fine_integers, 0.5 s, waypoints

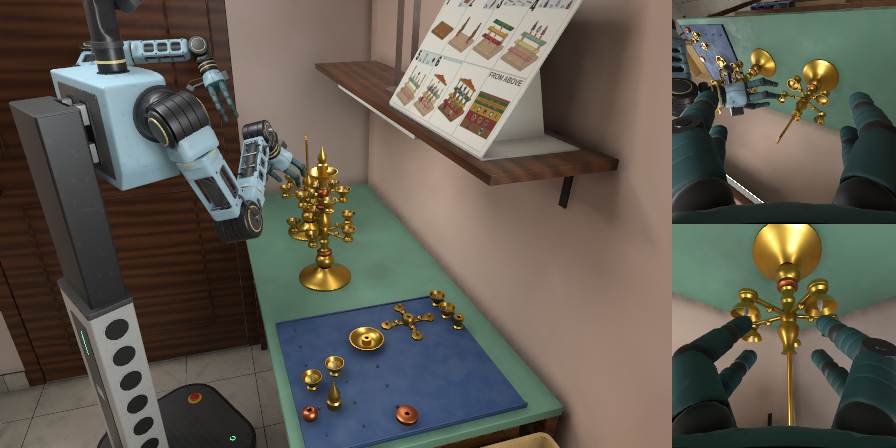R 511 -41 244, 61 15 -78, -24 97 0, 56, tips 19 -36 131, 19 36 131, -19 36 131, -19 -36 131. L 460 201 420, -2 -59 -81, 56 66 -50, 112, tips 19 66 131, 19 -66 131, -19 -66 131, -19 66 131. Base. Camera -369 -1130 782, 63 63 -45, 71 -71 -1
51060,-4063,24429,-2970,24475,1090,5561,1881,-3563,13092,1857,3618,13114,-1857,3559,13065,-1857,-3590,13087,45999,20120,42030,8358,27100,-8955,11170,1859,6611,13104,1857,-6609,13103,-1857,-6609,13104,-1857,6614,13101,0,0,0

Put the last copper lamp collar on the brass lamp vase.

34268,-11545,13685,2540,27572,-481,5598,1885,-3575,13091,1857,3598,13118,-1857,3597,13067,-1857,-3620,13098,46018,20101,42020,8357,27111,-8921,11170,1859,6611,13104,1857,-6609,13103,-1857,-6609,13104,-1857,6614,13101,-6,-6,-1
